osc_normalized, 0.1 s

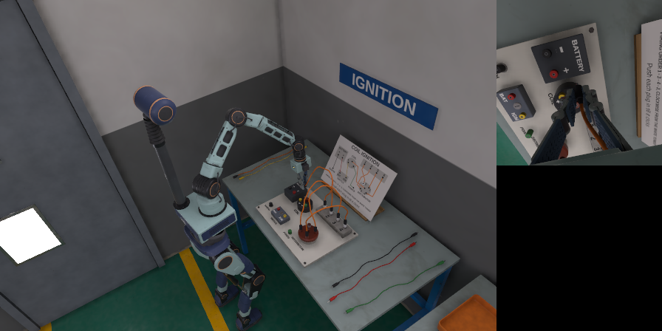R 530 -145 134, 1 -10 -100, 99 -12 2, 14. Base. Camera -427 -1193 1518, 39 66 -65, 79 -60 -14

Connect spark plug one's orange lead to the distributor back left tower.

[-0.114, -0.132, 0.017, -0.120, 0.010, 0.018, 1.00, 0.000, 0.000, 0.000]
